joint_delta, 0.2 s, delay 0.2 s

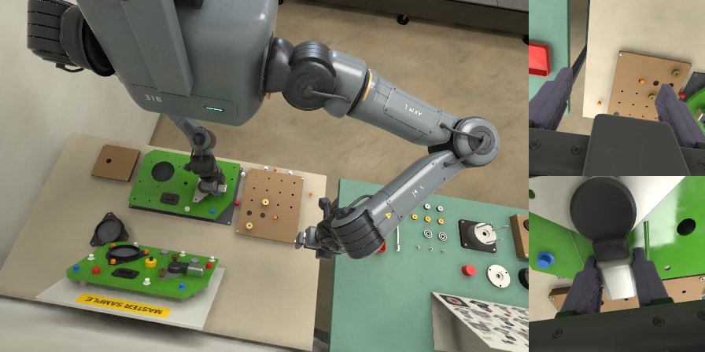R joints -35 6 -52 100 42 -62 -83, 71 12 78, 0 13 -99, -100 -2 0, 36. L joints 23 80 -41 132 -82 -19 136, 280 369 320, 0 0 -100, 0 -100 0, 94. Torso joints 729. Base. Camera 451 206 1135, -40 -2 -92, -17 98 5

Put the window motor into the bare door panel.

R498498507493487506506465 B500500500
